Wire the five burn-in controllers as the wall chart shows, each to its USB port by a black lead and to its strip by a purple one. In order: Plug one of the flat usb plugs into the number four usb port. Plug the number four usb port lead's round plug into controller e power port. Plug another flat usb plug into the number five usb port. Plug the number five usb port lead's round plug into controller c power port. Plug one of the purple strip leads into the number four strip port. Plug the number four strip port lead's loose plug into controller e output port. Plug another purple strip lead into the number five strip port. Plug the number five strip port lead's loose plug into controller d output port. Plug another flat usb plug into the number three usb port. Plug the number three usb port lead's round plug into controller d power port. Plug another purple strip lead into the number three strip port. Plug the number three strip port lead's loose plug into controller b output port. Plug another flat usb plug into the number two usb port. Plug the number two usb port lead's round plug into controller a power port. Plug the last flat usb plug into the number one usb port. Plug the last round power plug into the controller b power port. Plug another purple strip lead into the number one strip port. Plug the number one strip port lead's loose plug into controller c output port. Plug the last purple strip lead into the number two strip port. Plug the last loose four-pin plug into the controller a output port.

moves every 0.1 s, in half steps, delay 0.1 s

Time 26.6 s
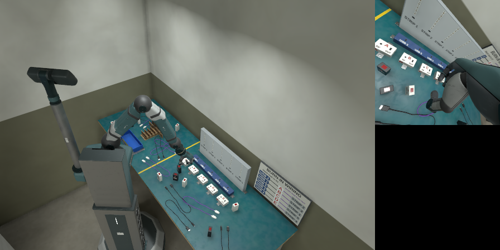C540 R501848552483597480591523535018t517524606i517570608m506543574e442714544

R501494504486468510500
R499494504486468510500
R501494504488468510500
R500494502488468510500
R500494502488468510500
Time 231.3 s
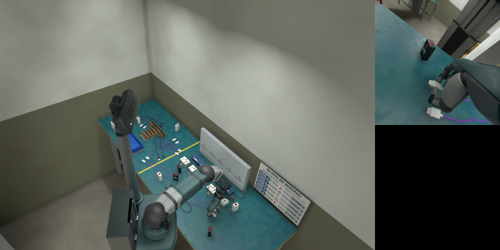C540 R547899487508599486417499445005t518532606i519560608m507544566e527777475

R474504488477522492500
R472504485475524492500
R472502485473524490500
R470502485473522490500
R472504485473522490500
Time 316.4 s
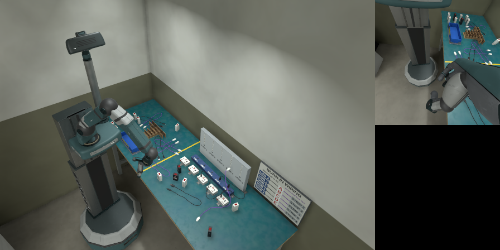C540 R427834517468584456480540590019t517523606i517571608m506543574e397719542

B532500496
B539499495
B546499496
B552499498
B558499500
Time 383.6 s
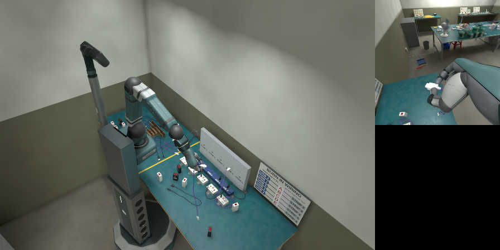C540 R524777482560579515503517402005t519531609i519556610m506546561e431695558

R538582525496490497500t499513492i504480485m500499501
R557566534497486495500
R572552542495484495500t500516490i505478482
R581538550495482493500t501519488i506476480
R588528559493480493500t501522486i506474477
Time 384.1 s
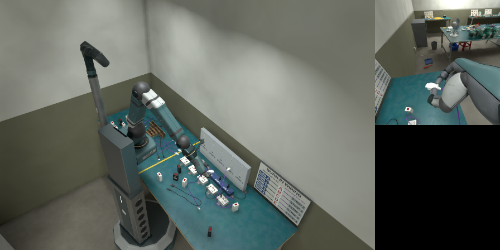C540 R539793491561577520516513402005t519531609i518556610m506545562e443698550

R589524565493480491500t501524483i507472474
R588524569493480491500t502527481i508471472
R583526573495480491500
R581524574495480491500
R578524580495480491500
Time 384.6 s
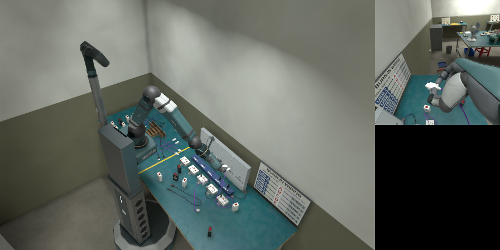C540 R561800508562574528535506406004t520531609i518556610m506545562e457703549

R575522583495480491500
R573524585496480489500
R569526584498482489500
R562534579497484491500
R555546572497484493500
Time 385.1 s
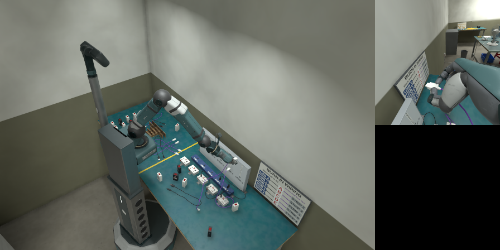C540 R579807529562570536550500414004t520531609i518556610m506545562e471711551

R549564561499488496500
R543580548498490498500
R535592536498492498500
R528598529498494498500
R515600517498496500500
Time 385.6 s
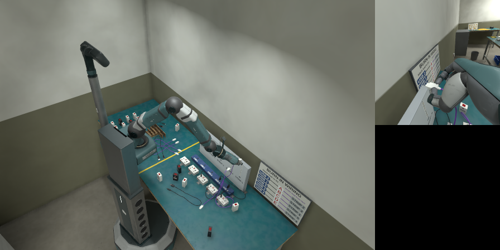C540 R590829541560569540558497419005t520531609i518556610m506545562e487725552

R503600505
R489600492t501525482i508471473
R476602484498504500500t500521485i507474477m500501499
R471602479t499518488i505477481m500501498
R471600479498504502500t499513491i505480485
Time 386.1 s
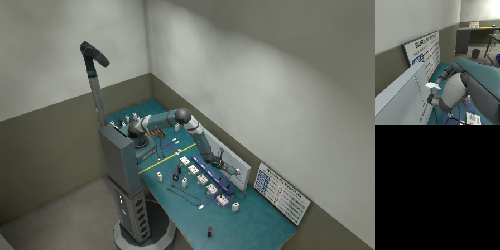C540 R587855539560570539558496418005t520531609i518556610m506546561e498743549

R480590485t498512492i504481486
R491576492500502500500m500500501
R506556503
R518538511500498498500
R526524516
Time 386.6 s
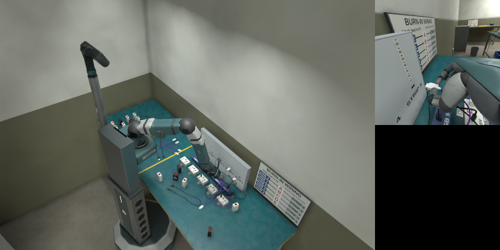C540 R586874538560570539557497418005t519531609i519556610m506546562e503759547

R527514519500496500500
R522508516
R513506510
R505502505500500498500
hold
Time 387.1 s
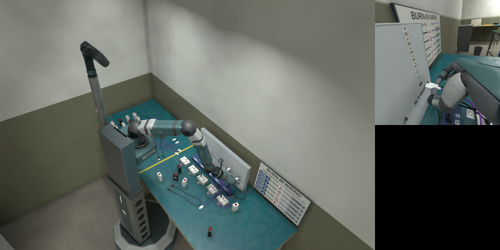C540 R591876542559570540559497419005t519531609i519556610m506546562e505763549

hold
hold
R491496492
R480490485500502502500
R465476476500504502500
R454460470500506502500
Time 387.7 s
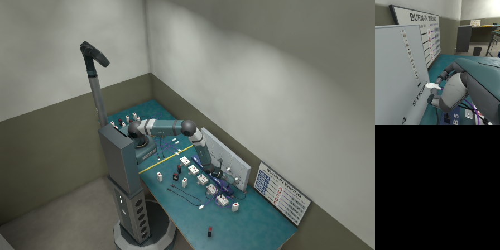C540 R588875540559570539558497419005t519531609i519556610m506546562e504759548

R451440468500508502500
R450422469502508502500t499515490i504479484m500499501
R453410476502508502500t500518488i505477481
R459402481502506500500t501521486i506475479
R462398484502506500500t501523484i506473476
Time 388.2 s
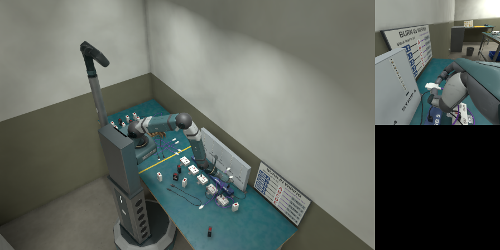C540 R575856532561571536553498415005t519531609i519556610m506545562e494737545

R464396484502506502500t501526482i507471474
R464394484502506502500t501527480i508471472
R464394486502506500500
R469394489502506500500
R477394492502504502500
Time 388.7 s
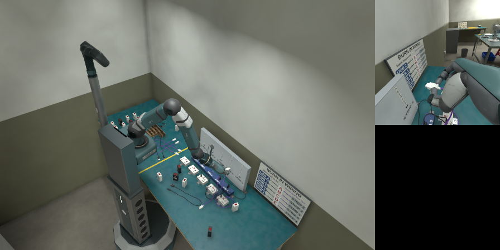C540 R566829528563570534548499412005t520531609i518556610m506545563e475715548

R487392496502502502500
R494390499502502502500
R498388500
R500388500502500502500t500524483i507472475
R500388500502500502500t500520485i507474478m500501499
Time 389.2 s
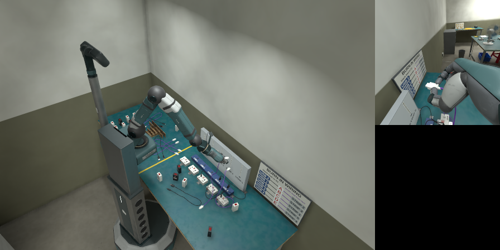C540 R563800527562571533546501411004t520531609i518557610m506545563e454701554

R500388500t499517488i505477482m500501498
R502390500502500500500t498512491i504480486
R502392500502500502500t498512492i504481487m500500499
R502398500502500502500m500500501
R500406500
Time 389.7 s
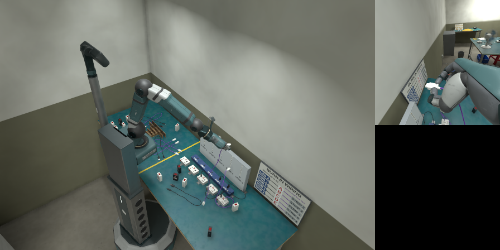C540 R563771527562571534546503411005t519531609i519556610m506546561e439696559

R500416502
R500422500
R498432489500502500500
R492442476502506500500
R483456457502510500500
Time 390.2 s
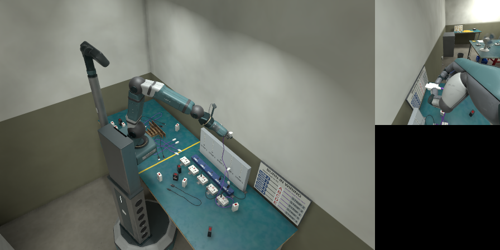C540 R562751525562571533544504410005t518531609i519556611m506546562e433695561

R474470437500514502500
R461486417500518502500
R453494405500520502500t500514491i504480485m500499501
R445498402502522502500
R441498403502524502500t501517489i505478483
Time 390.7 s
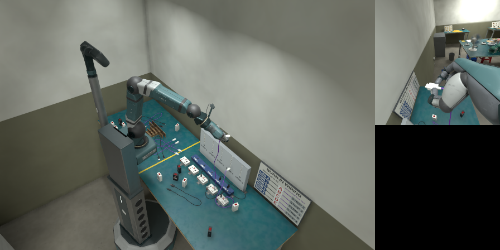C540 R554745506565572525531505405005t519531608i519556611m506545562e431695561

R437498404500522502500t501519487i506476480
R432498406500522502500t501522485i506474478
R428498407502524502500t501525483i507472475
R426500411502524502500t502527480i508471472
R430500422500520502500
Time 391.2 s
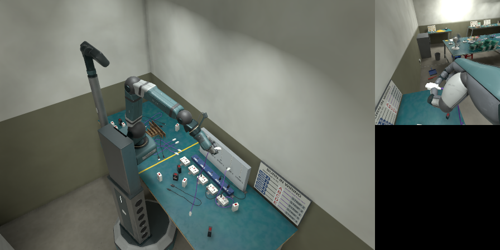C540 R537745483568572512510507401005t519531609i518556610m506545563e428695561

R438498435500518502500t501527480
R453498454500514502500
R469500468500508502500
R483500483t500523483i507472476m500501499
R491500492500502500500t500519487i506475480m500501498
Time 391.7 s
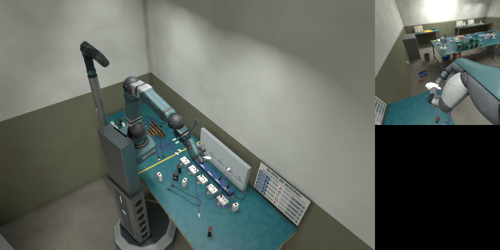C540 R525744470568573504499507400004t520531609i518557610m506545563e427695561

Rt499515489i505478483
Rt498512492i504481487
hold
hold
Rm500500501
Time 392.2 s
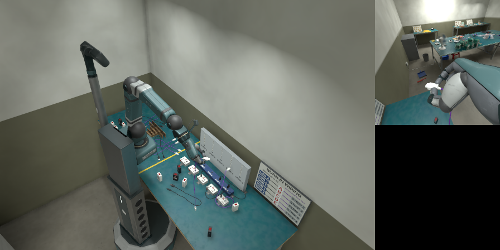C540 R525744470568573504498507400005t519531609i518556611m506546561e427695561

R500502500
hold
hold
hold
hold
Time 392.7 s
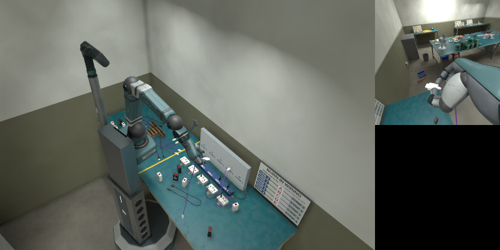C540 R525745470568573504498507400005t519531609i518556611m506546562e427695561

B503500497
B511500485
B522499471
R504500503 B527499464
B521499472
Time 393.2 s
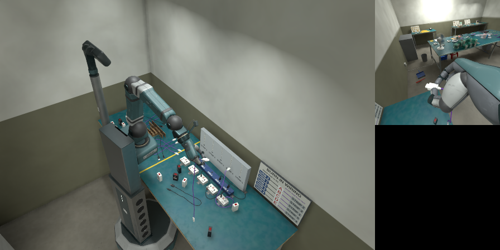C540 R524745468568573501494507400005t519531609i518556611m506546562e430695563

hold
R493498493
hold
hold
hold
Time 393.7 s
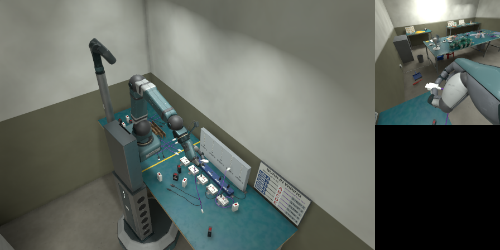C540 R523744466568573498489507401005t519531609i518556611m506546562e435695566

hold
hold
hold
hold
hold
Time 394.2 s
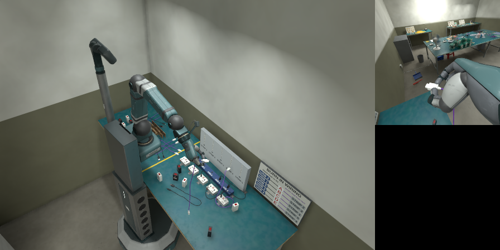C540 R524745467568573498489507401005t519531609i518556611m506546562e435695566

hold
hold
hold
hold
hold
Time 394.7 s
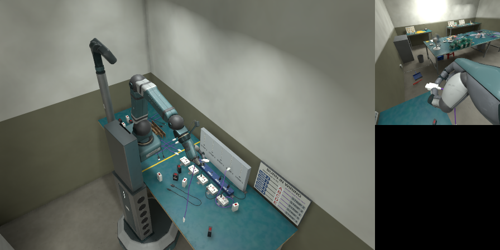C540 R524745467568573498489507401005t519531609i518556611m506546562e435695566

hold
hold
hold
hold
hold
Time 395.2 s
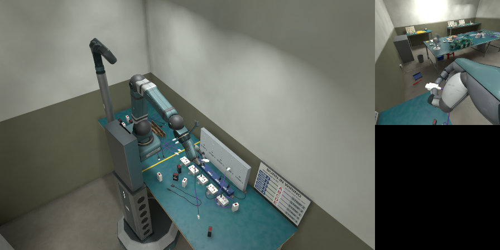C540 R524745467568573498489507401005t519531609i518556611m506546562e435695566

hold
R500502500
R502512500
R504526501500498502500
R506548501500496502500
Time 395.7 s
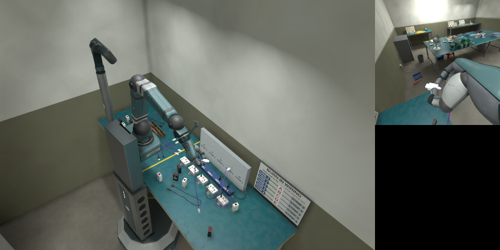C540 R524745467568573498489507401005t519531609i518556611m506546562e435695566

R510570504497496504500t500512492m500499501
R511592506497494504500
R513604508500494502500
R516606511500494502500
R520604515500494502500
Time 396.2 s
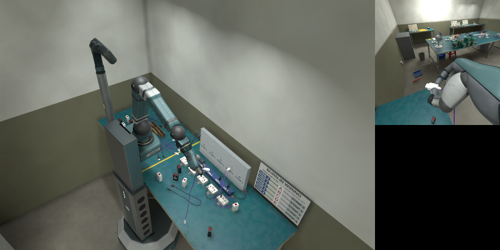C540 R527768468566575500494506400005t519531608i518556611m506545563e440696559

R529594523500492500500
R539582533498490500500
R554564543498486498500
R568548552498482498500
R579536562498480498500t500515490i504479485
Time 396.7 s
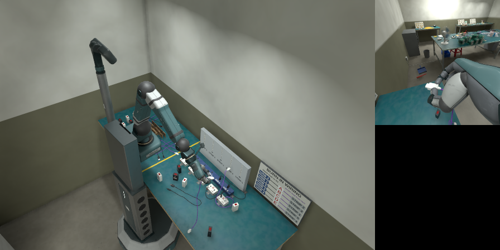C540 R537789476566575506504505400005t519531608i519556611m506545563e450699552

R582530568498478498500t501518488i505477482
R581526574496478497500t501521486i506475480
R580524578497478495500t501523484i506473477
R576524581499480496500t502526481i507471474
R573526583499480496500t502527480i508471473
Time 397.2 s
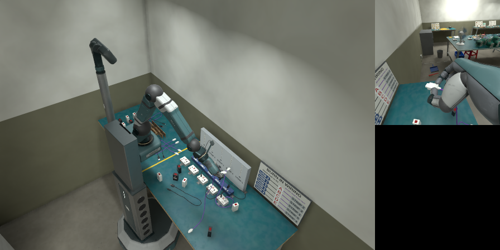C540 R558797494565574517523502403005t519531609i518556610m506545563e461703551

R571524587499480496500
R568524590499478496500
R564526592499478496500
R558528591499480496500
R554536588498482498500
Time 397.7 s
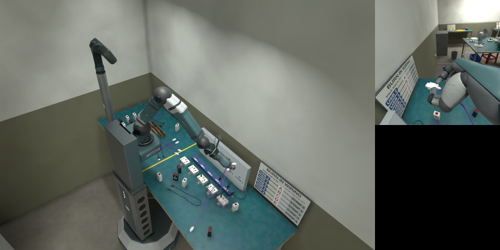C540 R575804517563573527540499409004t520532609i518557611m506545563e472707554

R549546581498482498500
R545564570500484500500
R541576559500488500500
R534588550500490500500
R529592543500490500500
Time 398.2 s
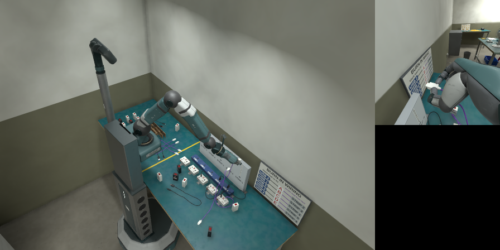C540 R587820535559572535553498415004t520532609i518557611m506545563e487718555

R519596532
R505598517500496502500
R491600503
R479602490500502500500t501525481i508471474
R472602483500504500500t500521484i507474478m500501499
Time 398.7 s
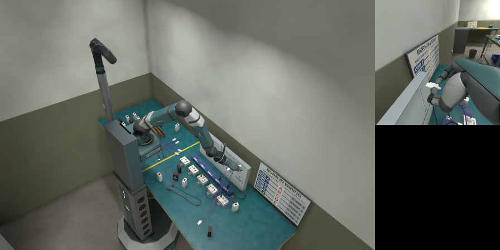C540 R589843541557574537556499417004t520532609i518557611m506545563e498731554

R471602481500504502500t499518487i505476482m500501498
R476592484t499514490i505480486
R485580491t498512491i504481487
R502562502m500500501
R516544511500498500500
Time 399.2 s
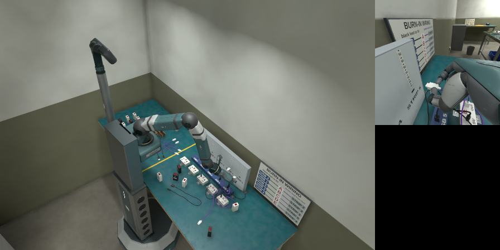C540 R584870537557574536554499416005t520531609i518556611m506546561e508752549

R526528516500496500500
R526516516500496500500
R520508513
R513504510500498498500
R507502505
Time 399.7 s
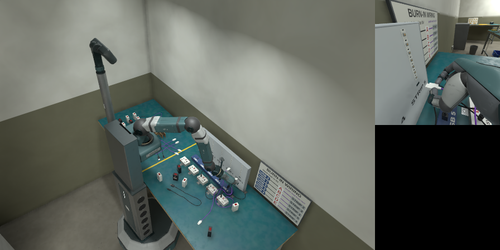C540 R589876541556574538557499418005t519531608i519556611m506546562e511758551

hold
hold
hold
R502500502
R505500505498498498500
R511500508
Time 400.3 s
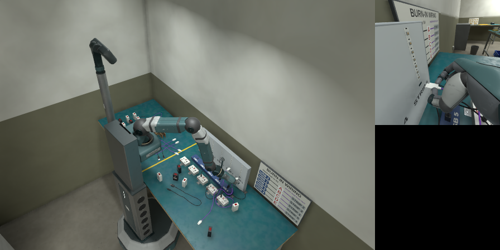C540 R591876542557573538557498418005t519531608i519556611m506546562e511758552

R513500508499498496500
R513500506499498496500
R509500506
R507500505
R505500505500498498500
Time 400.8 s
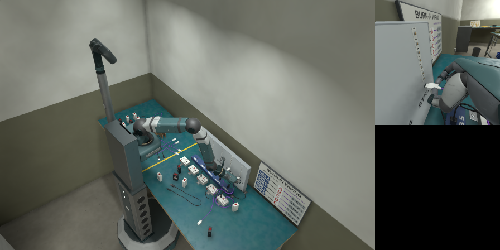C540 R593876544558572538559496419005t519531608i519556611m506546562e512760553

R505500505
R507500507
R507500507500498500500t501515490i505479484m500499501
R509500508t501518489i505476482
R509500508t502520487i506474479
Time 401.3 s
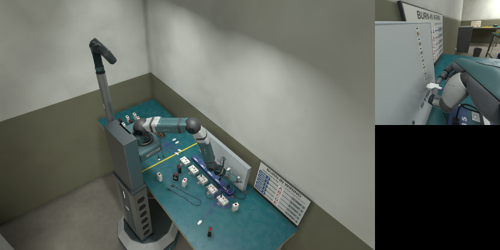C540 R594876544558572538559495419005t518531608i518557611m506545562e512761553

R509500508t503523485i507473477
R509500510t503525483i507471474
R509500510t504526481i508470472
Ri508470473
R507502507
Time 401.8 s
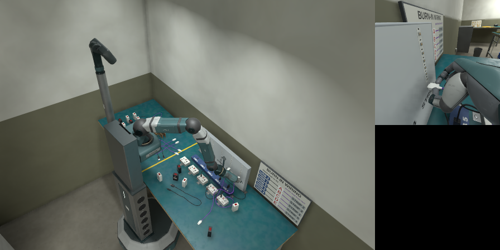C540 R595876545558572539559496420004t517532607i518558611m506545563e512761554

hold
R509502508498498500500
R511502510
R513502510
R513502510
